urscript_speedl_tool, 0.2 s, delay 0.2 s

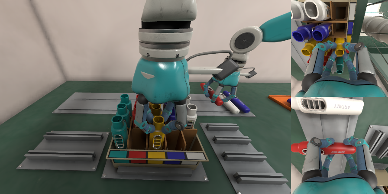R 290 244 359, -3 100 5, -68 2 -74, 37, tips 0 -26 122, 22 0 122, 0 25 122, -27 0 122. L 23 156 143, 1 100 3, 69 1 -72, 22, tips 0 19 123, 19 0 123, 0 -16 123, -16 0 123. Base. Head 0 34. Camera 305, 0 56 83, 100 0 0

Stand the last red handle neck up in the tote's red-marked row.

speedl(in_tool([-0.114, 0.131, -0.096, 0.18, -0.52, -0.58]), a=5) # right
rq_move(211) # right
set_thumb([0.000, 0.000, 0.000]) # right
set_index([0.000, 0.000, 0.000]) # right
set_middle([0.000, 0.000, 0.000]) # right
set_ring([0.000, 0.000, 0.000]) # right
speedl(in_tool([0.057, -0.070, -0.157, -0.33, -0.15, -0.35]), a=5) # left
rq_move(174) # left
set_thumb([0.000, -0.006, 0.000]) # left
set_index([0.000, 0.000, 0.000]) # left
set_middle([0.000, 0.007, -0.001]) # left
set_ring([0.006, 0.000, -0.001]) # left
set_base([0.000, 0.000, 0.00])
set_head([0.00, 0.00])
